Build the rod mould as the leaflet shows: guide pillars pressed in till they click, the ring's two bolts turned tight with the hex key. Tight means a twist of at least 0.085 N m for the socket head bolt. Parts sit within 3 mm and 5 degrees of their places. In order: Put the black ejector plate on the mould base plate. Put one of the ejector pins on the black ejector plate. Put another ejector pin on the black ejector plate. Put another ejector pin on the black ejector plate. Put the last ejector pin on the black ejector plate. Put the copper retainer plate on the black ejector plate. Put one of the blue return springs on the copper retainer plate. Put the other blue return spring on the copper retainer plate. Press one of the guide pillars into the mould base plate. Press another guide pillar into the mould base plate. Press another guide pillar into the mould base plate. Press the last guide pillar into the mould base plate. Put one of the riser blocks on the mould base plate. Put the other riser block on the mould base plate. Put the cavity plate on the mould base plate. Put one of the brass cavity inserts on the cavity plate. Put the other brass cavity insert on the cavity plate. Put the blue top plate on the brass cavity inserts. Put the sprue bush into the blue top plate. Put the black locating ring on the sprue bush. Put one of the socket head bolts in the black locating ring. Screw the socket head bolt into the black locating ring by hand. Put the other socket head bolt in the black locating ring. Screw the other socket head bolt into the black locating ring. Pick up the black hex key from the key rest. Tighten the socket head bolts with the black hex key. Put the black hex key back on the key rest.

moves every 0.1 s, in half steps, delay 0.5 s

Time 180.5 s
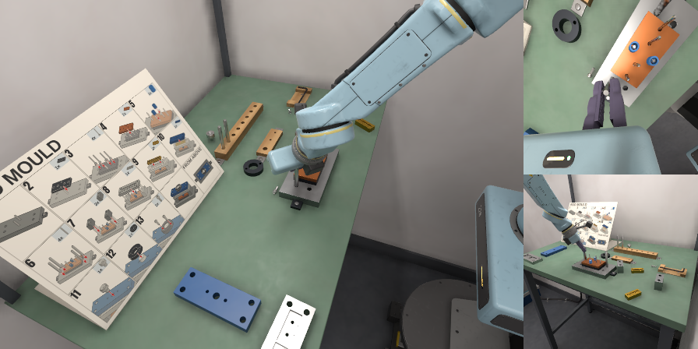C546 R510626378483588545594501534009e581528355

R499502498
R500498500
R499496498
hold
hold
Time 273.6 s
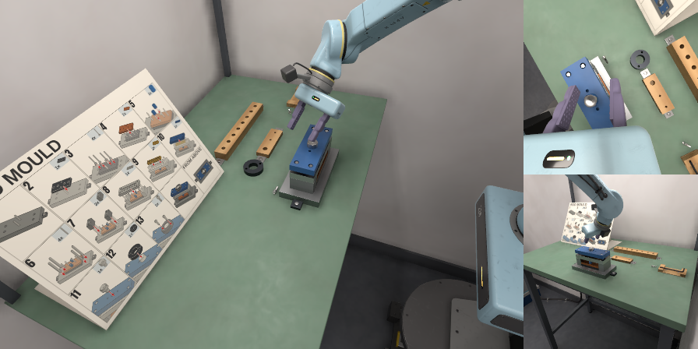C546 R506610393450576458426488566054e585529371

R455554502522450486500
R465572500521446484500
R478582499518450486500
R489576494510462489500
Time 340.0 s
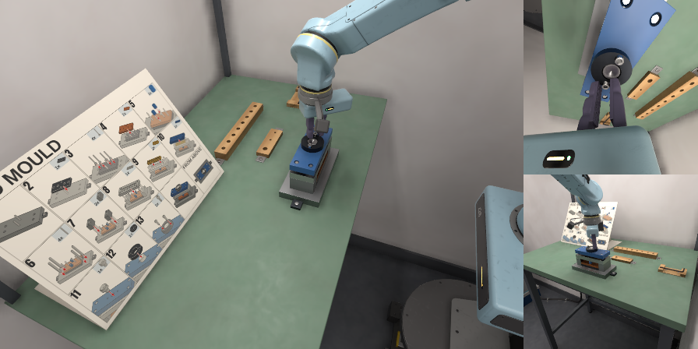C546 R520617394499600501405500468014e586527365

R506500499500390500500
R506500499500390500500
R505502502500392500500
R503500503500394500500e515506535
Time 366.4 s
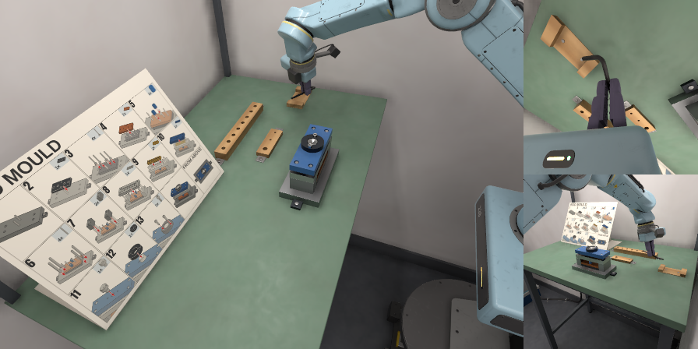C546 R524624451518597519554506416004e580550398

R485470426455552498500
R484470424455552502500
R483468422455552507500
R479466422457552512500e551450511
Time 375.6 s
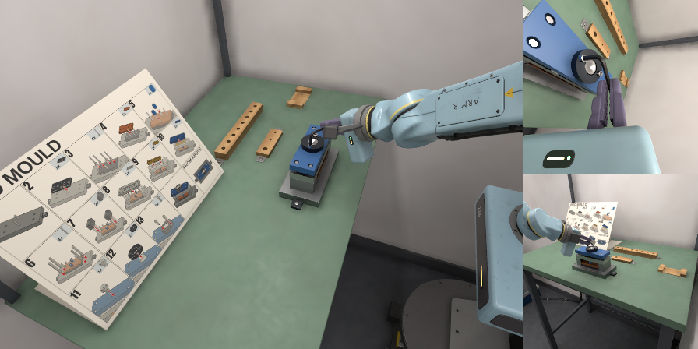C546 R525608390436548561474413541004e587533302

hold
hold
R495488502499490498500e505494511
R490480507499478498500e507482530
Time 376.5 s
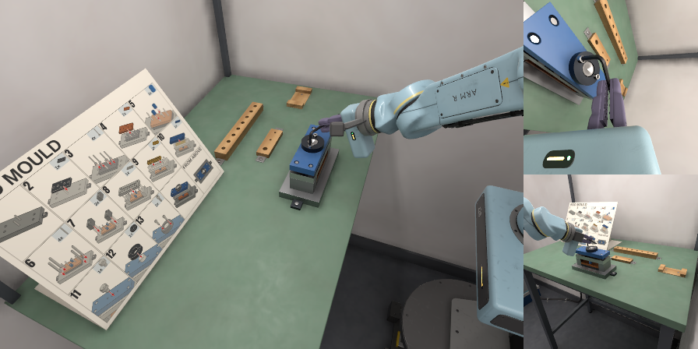C546 R524607391428548550468413537004e586532307

R487498506499434498500
R489498509499432498500
R491498508500430500500
R493498510500430500500
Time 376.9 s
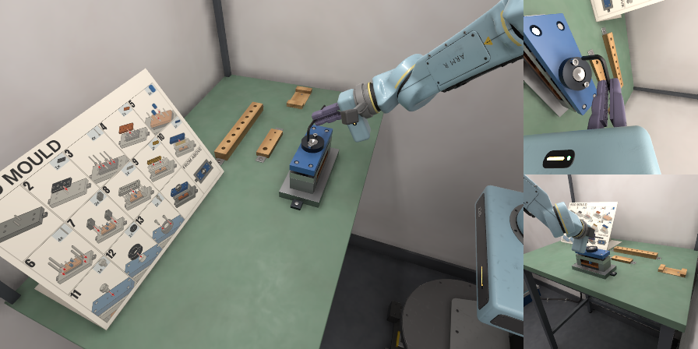C546 R520604393414548517456413521004e587525326

R493498510499430498500
R492500512499430498500
R493502514500432500500
R494504516500440500500
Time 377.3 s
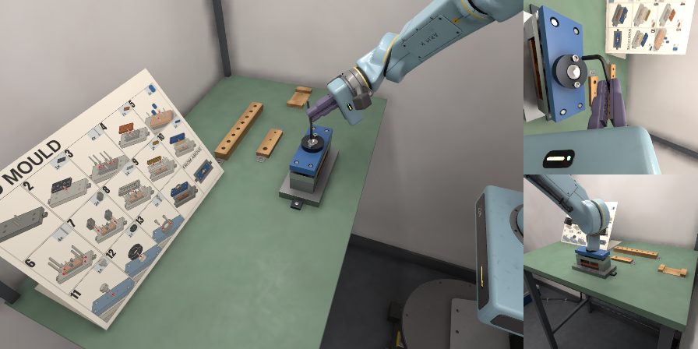C546 R517603394417548474451413496004e584525348

R494508516500454500500
R496510511500472500500
R497510503
R499506498500498500500
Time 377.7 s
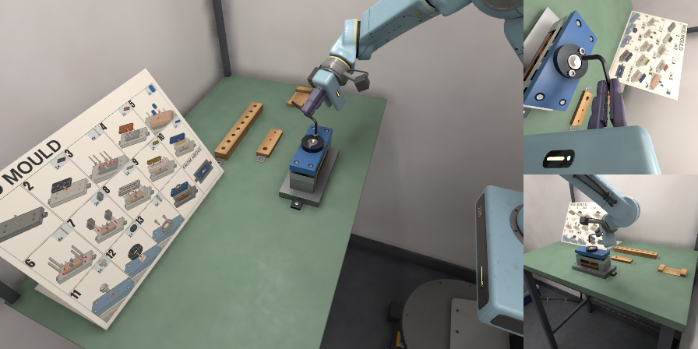C546 R516603397442549435458414472004e579532367

hold
hold
hold
hold
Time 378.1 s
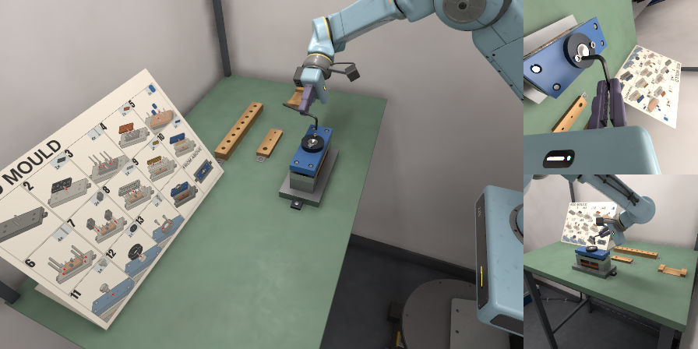C546 R515605399464549421468414461004e576541381

R500506500497498503500
R500510500495494504500
R498512501
R500508500
R500508500
R501508502500502500500
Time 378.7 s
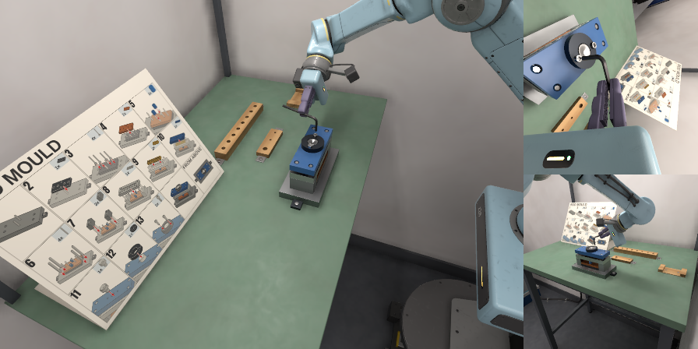C546 R515605399464549421468414460004e576542381

R504506505500518500500
R508506508500536500500
R510504509502544499500
R511504510502544499500
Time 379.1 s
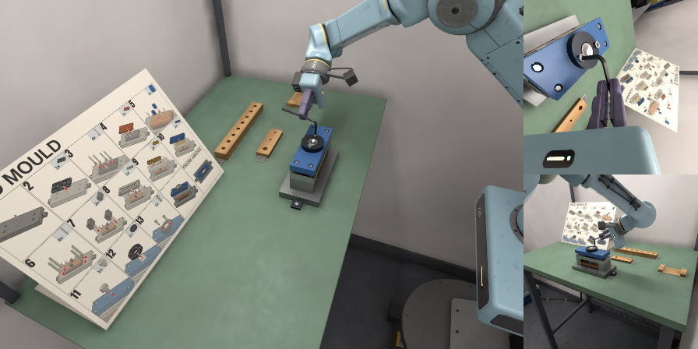C546 R515607399465547419471412461004e575544383

R512504508502544499500
R514504507502544499500e508472453
R513504505502544499500e506474449
R513504505502544499500
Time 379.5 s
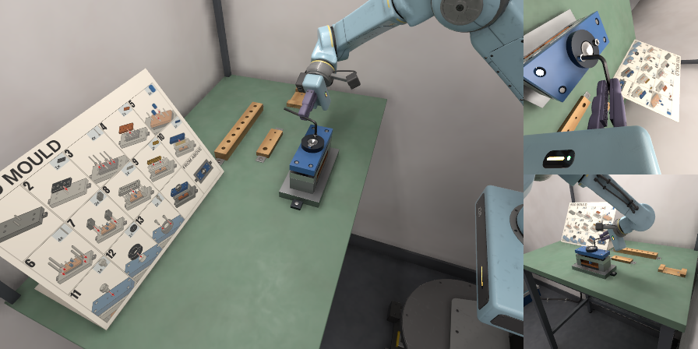C546 R515608400454546424466412467004e576541381

R515504504502544499500
R514504502502544499500
R515504500501544497500
R513502501501542497500
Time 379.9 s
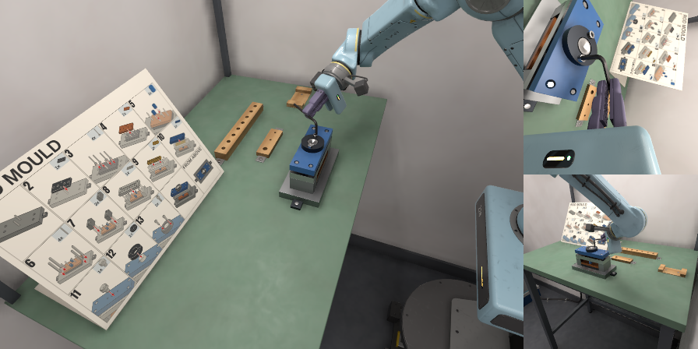C546 R518608402431546443458412480004e579535372

R509502500501526497500
hold
R501504502502502499500
hold
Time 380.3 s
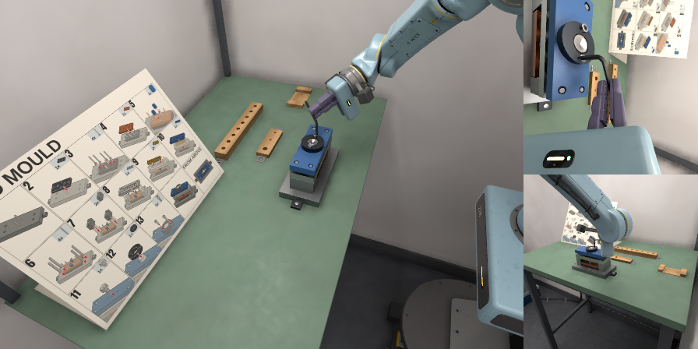C546 R521608403416545469454411495004e581529362

hold
hold
R505502498502520499500
R512502497504542498500e507490436
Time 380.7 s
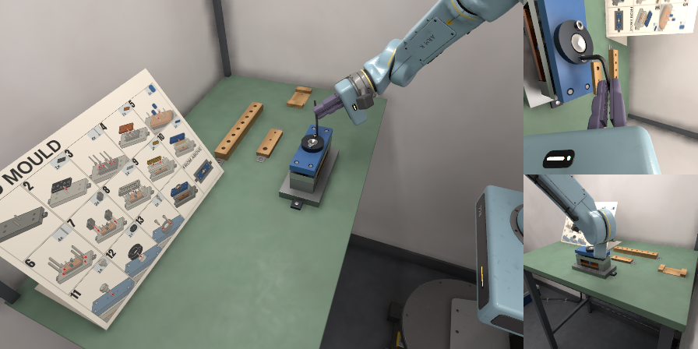C546 R523608403412546486453412505004e583526355

R515502494504548498500
R513502494502546499500
R514502496502546499500
R513502494500542500500
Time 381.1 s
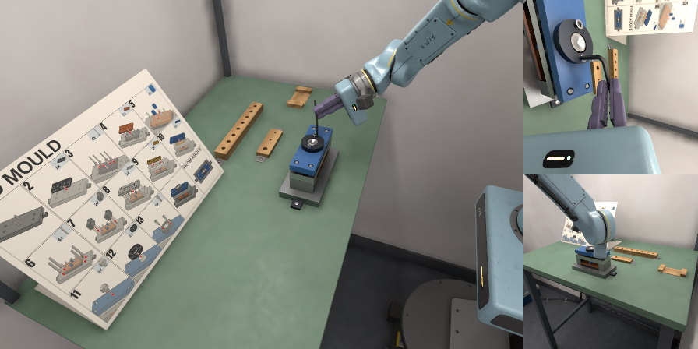C546 R523608403412546488454412506004e583526355

R508504494499526498500
R504502498499510498500
hold
R500502500
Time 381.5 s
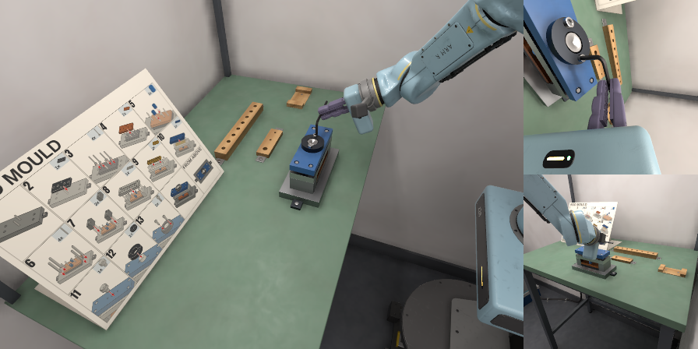C546 R526608402413545520458411520004e585524341

hold
hold
R496502502502488499500
R495502502502478499500
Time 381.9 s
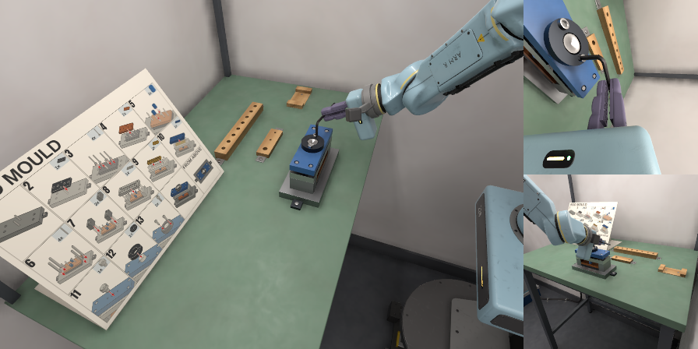C546 R527608402417546533462412527004e586524332

R497502503500484500500
hold
hold
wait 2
R496492500501490497500
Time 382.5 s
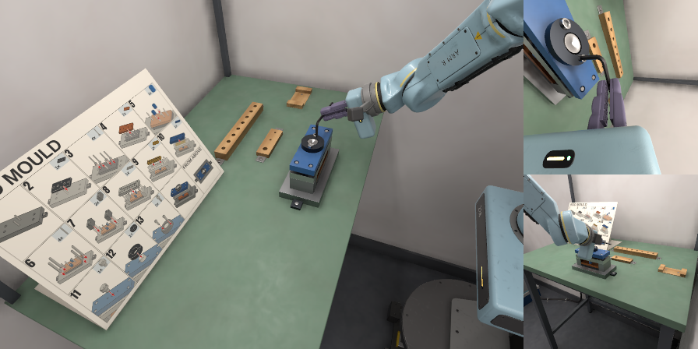C546 R527608402415545527460411523004e586524336

R489482500501480497500
R483480501500462500500
R479486496499446498500
R481494497501438497500
R484496494501434497500
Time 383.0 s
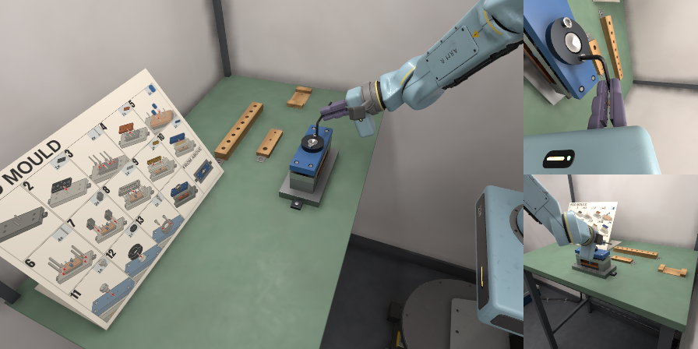C546 R526608402414546524459411522004e586524337

R485496496499434498500
R486496498499434498500
R486498498501436497500
R487500499502440499500
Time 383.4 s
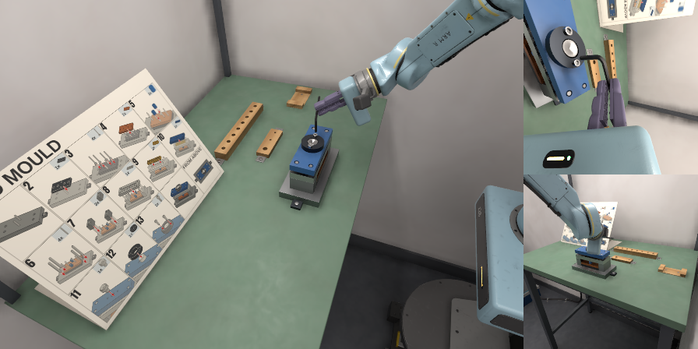C546 R522604402412547496453412507004e587523347

R487504501500452500500
R488506503500466500500e479532536
R492506501500482500500
R497506499500494500500
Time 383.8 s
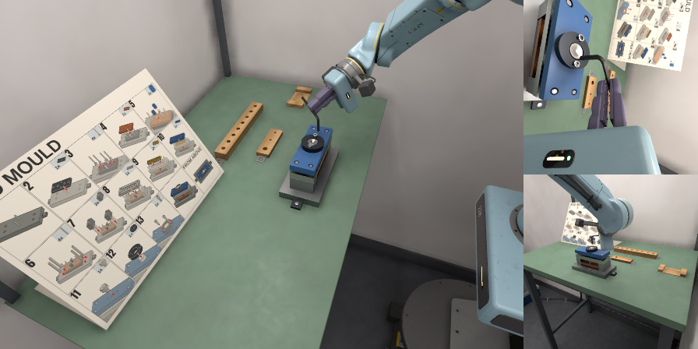C546 R519604400425549455454413483004e584528363

R500504500
hold
hold
hold
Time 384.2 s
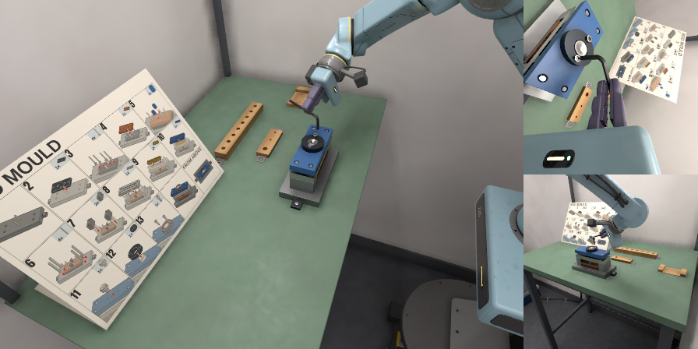C546 R516604401444550434461414468004e579535374

hold
R503498503500514500500
R507496506500528500500
R508494503501532502500
R506498504501530502500
R506498504500522500500
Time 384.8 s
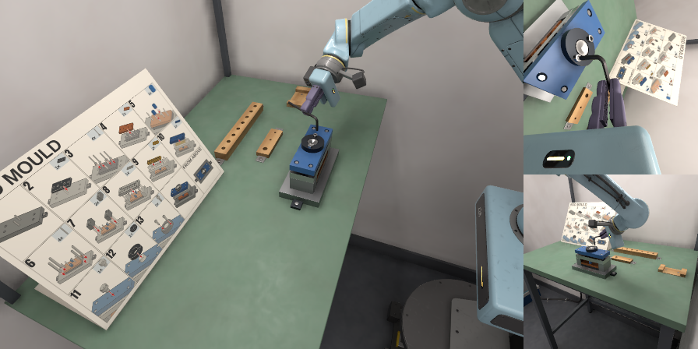C546 R516605401444550434461414468004e578536375

R503498503500512500500
R501500502
hold
hold
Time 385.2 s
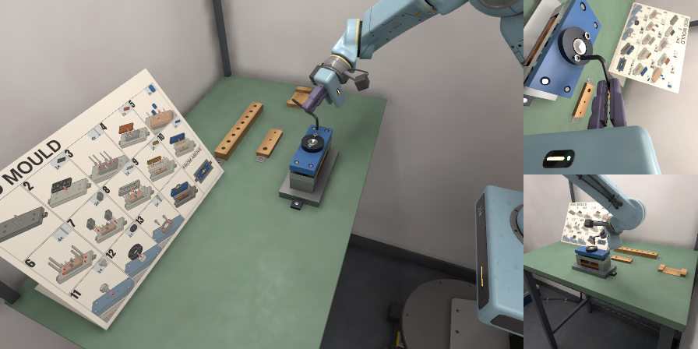C546 R517604401434549444457413475004e580533370

hold
hold
R502508499497502508500
R504516500495504513500
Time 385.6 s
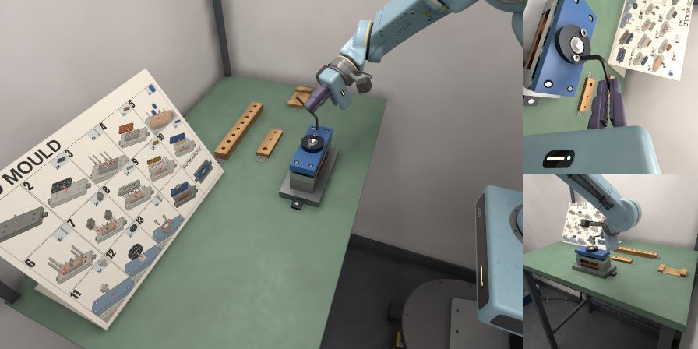C546 R518604402428549451455413479004e582531367

R503514503498504510500
hold
R500502500
hold
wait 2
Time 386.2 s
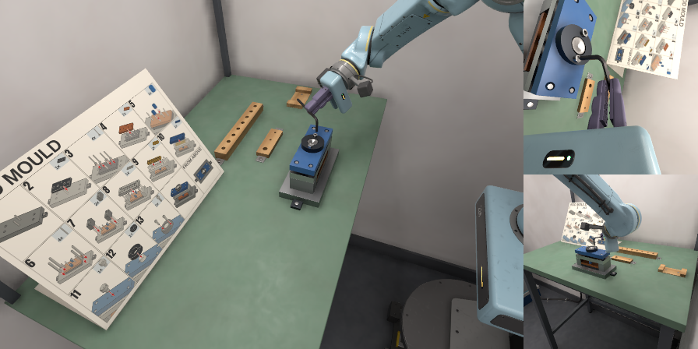C546 R519606402425544452459411482004e581531369

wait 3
R499502498
hold
hold
R498500501
hold
R500502500
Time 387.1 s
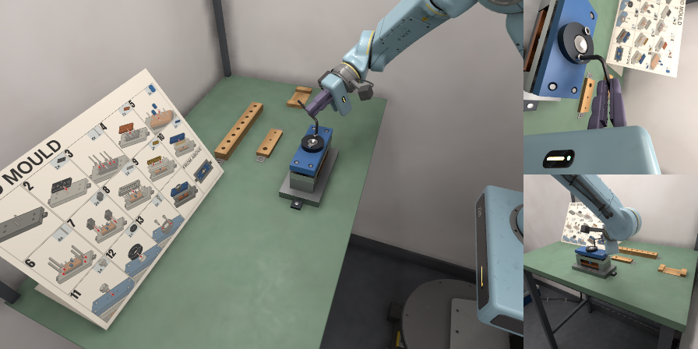C546 R519607402424543452460410482004e581532370

R500502500
hold
hold
R498500501
R497502499
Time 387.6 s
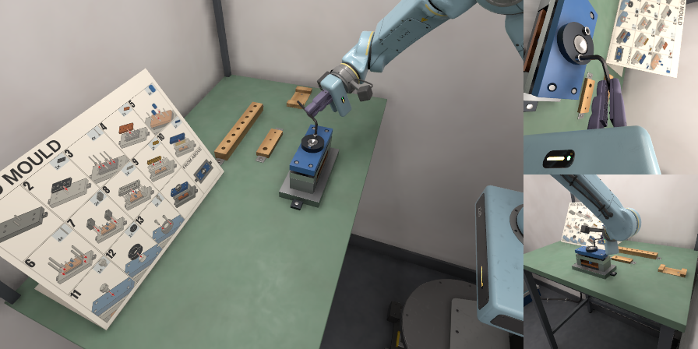C546 R518607402424543452460410482004e581532370

hold
hold
hold
hold
hold
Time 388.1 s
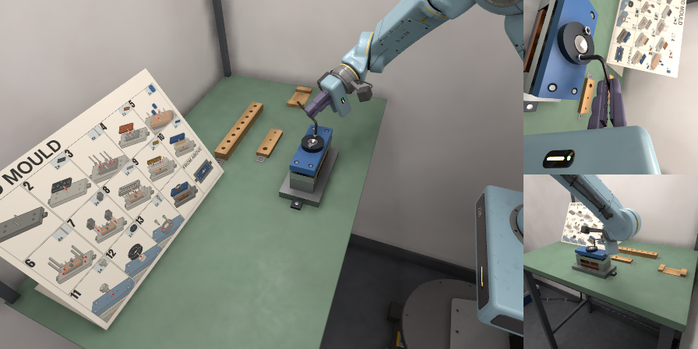C546 R518608402424543452460410482004e581532370

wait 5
R501502502
R503502501498504501500
R503502501500506500500
R503502501500506500500
R503502501500506500500
R503502501500508500500
hold
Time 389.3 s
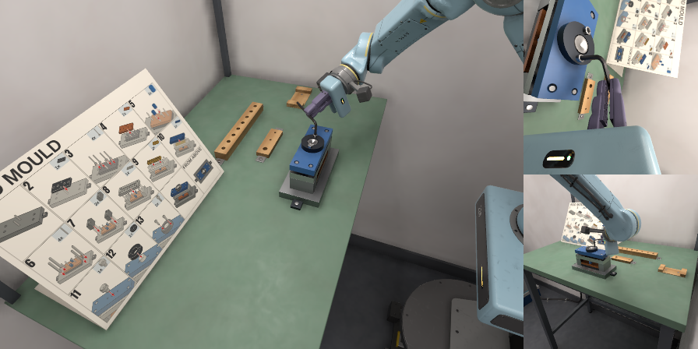C546 R518608402423543452460410482004e580532370

R500500500500502500500
R500500500
hold
hold
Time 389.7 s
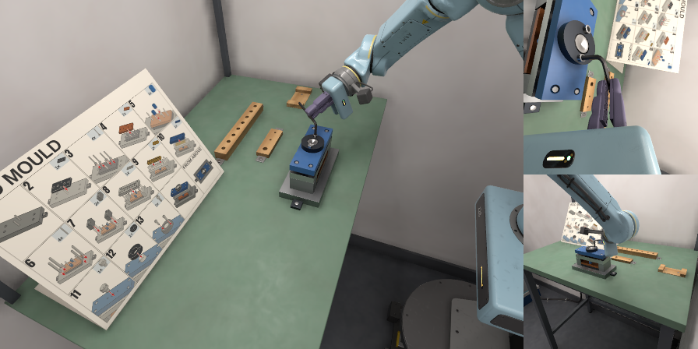C546 R519608402421543456460410485004e581532369

R505500502500518500500
R512500503500536500500
R514500502500544500500
R513500501500542500500
R513500499500542500500
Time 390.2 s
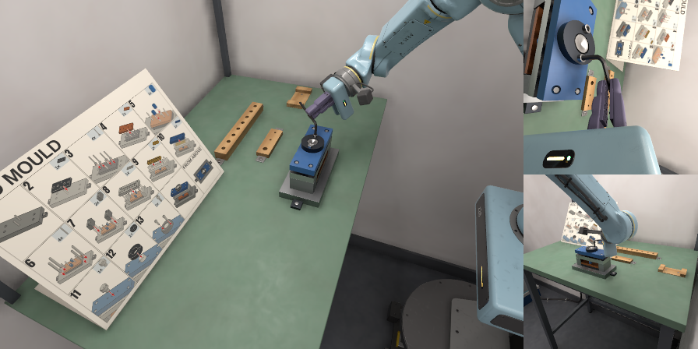C546 R519608402420543458460410485004e581531368

R513500499499538498500
R508500499499524498500
hold
hold
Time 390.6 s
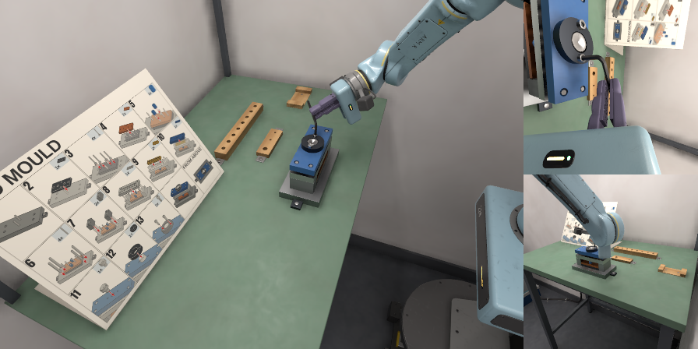C546 R521608403411542480458409496004e583528361

hold
hold
R505500498498518501500
R512500497498534501500
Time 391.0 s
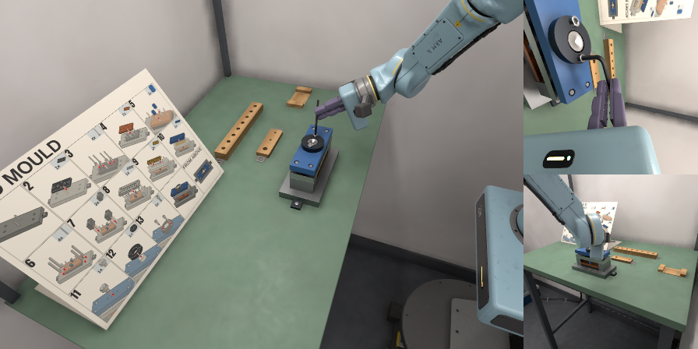C546 R523608403409542501458410506004e585525352

R513500494500540500500e504494439
R513500494500538500500
R508500494498524501500
R503500497497508499500
hold
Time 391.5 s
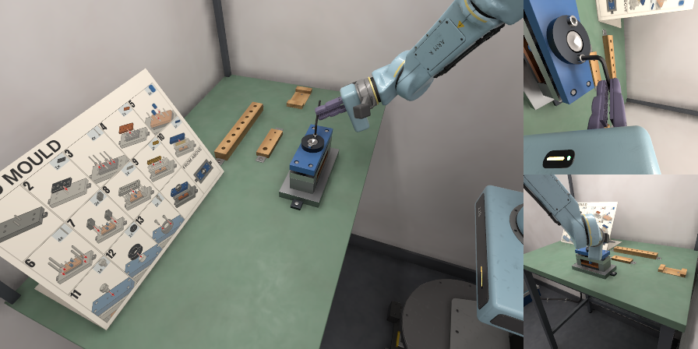C546 R524608403410542509459409510004e586524350

hold
hold
R497500499500488500500
R496500500500478500500
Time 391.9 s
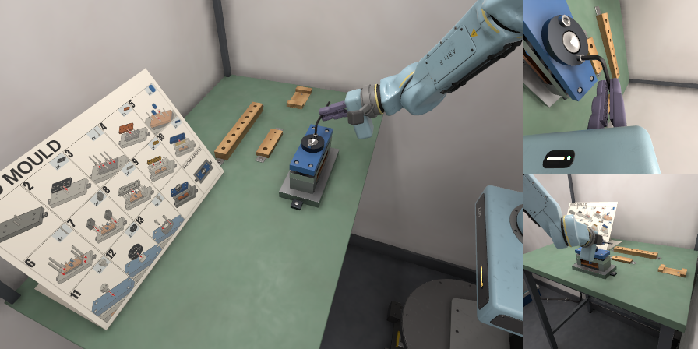C546 R526608402414542529462409519004e586524339

R496500502498484501500
hold
hold
hold
hold
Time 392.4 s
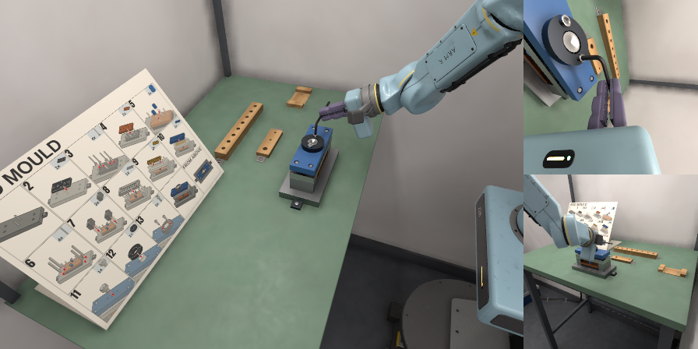C546 R526608402413543526461410518004e586523341

R498482505498492496500
R498468514497484493500
R501480526497474488500
R500500535496464482500
R500510539497460479500
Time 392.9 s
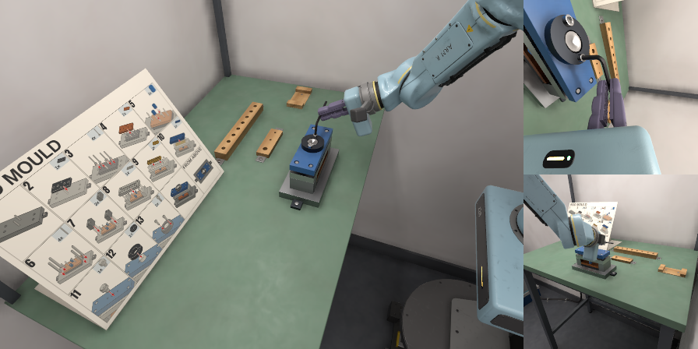C546 R525608403412543519460410515004e586523344

R502514539498456477500
R503518536500452476500
R504520540503448472500
R508522542507444471500
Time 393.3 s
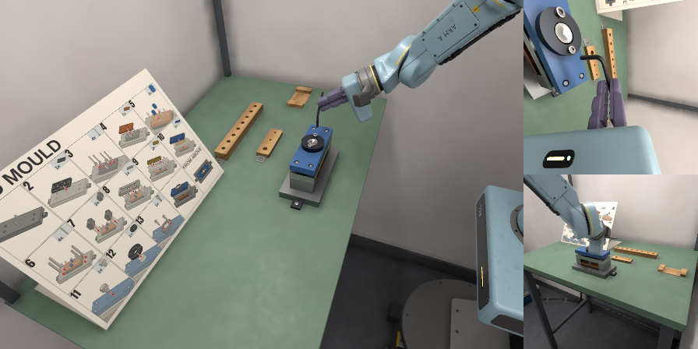C546 R525604407413549505452413510004e590521349

R509524544510440469500e464554566
R507526545513436470500e465558564
R507526545518436470500e467558560
R510522548521436473500e472556551
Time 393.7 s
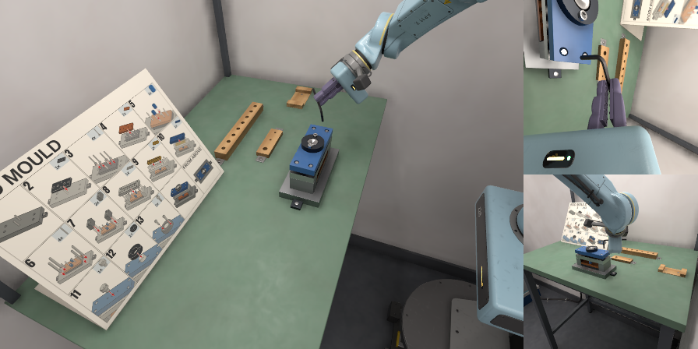C546 R525608415426564477436423491004e586526363

R508522547524436476500
R507522550528436479500
R507522550530436483500
R505520552531436486500
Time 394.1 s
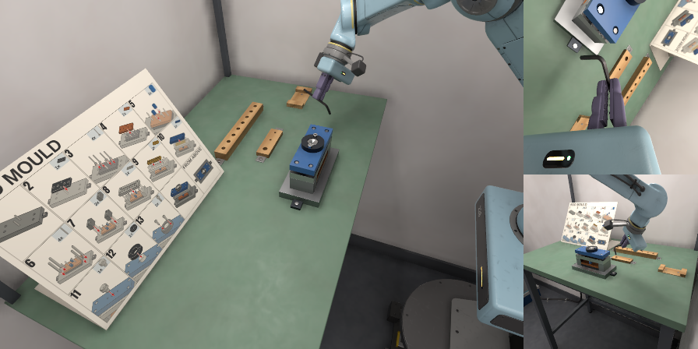C546 R527613425460580456434442453004e579537378

R502520554533436490500
R502520554535436495500
R500520555537434499500
R498520555536434502500e493492479
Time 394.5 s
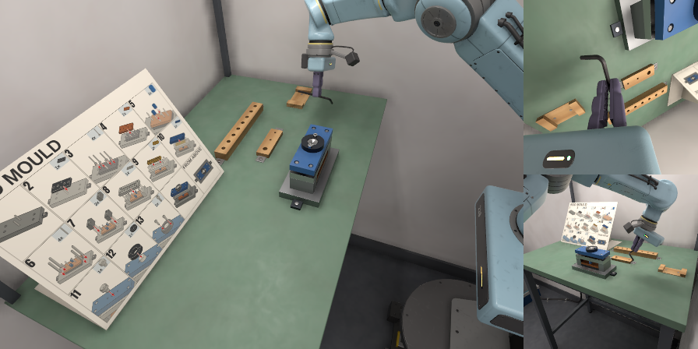C546 R529617436496593463457465417004e574549388

R496520556534436507500e500484480
R495520557532436514500
R493520558531436517500
R491524559530436519500
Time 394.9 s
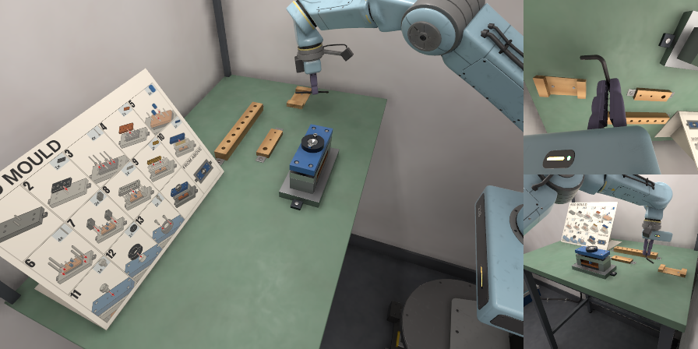C546 R529622448515598490502490401004e570555390

R490528557528436523500
R491534554523438527500
R492536547518446527500
R496536530511464519500
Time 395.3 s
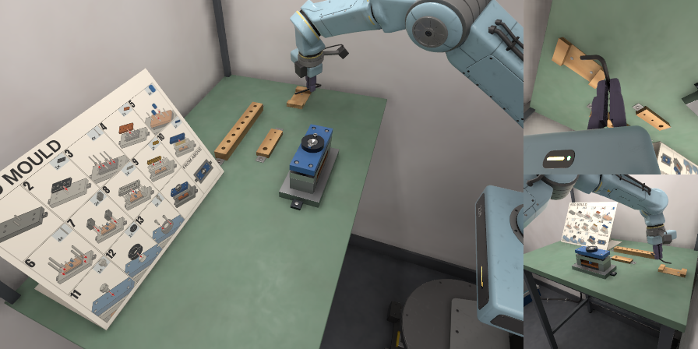C546 R528626461506598521549515414004e570552387

R497532512505482511500
R499526503502494505500
R500518500501498502500
R500510500
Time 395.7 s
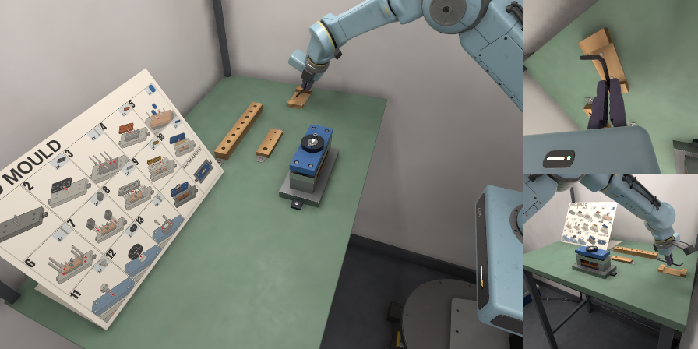C546 R526633473477591535578539450004e579549396

hold
hold
R502500499500500500510
R502500499500500500507
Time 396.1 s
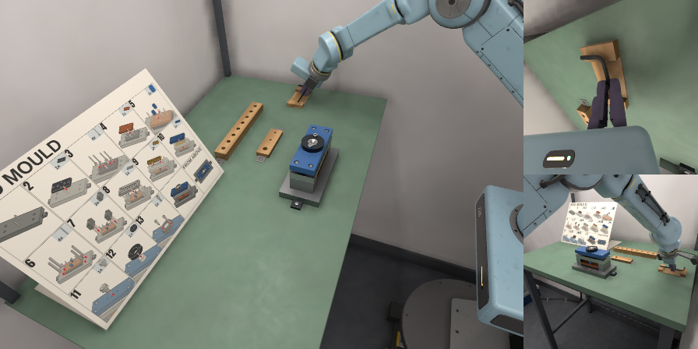C546 R526640476466588535581546462004e586551405

hold
hold
hold
R504490494
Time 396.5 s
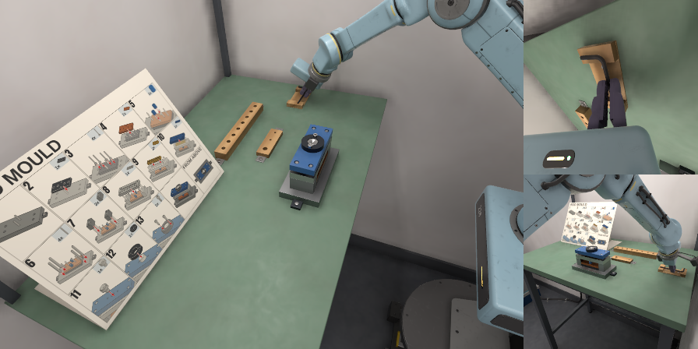C546 R526641476466588534581546463005e586552406

R513474485499500498527
R527454473492498492500
R539438459485496485500
R543434455482496479500
R541438454482498479500e512460462
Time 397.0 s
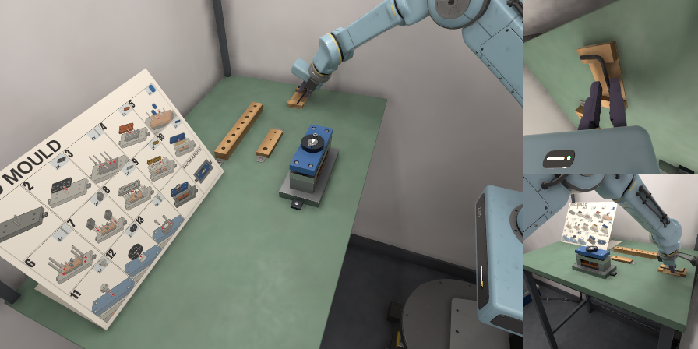C546 R526641476466588534581546463013e586552406

R531452462485498485500e509470470
R521464473489498490500
R513480485
R504494494
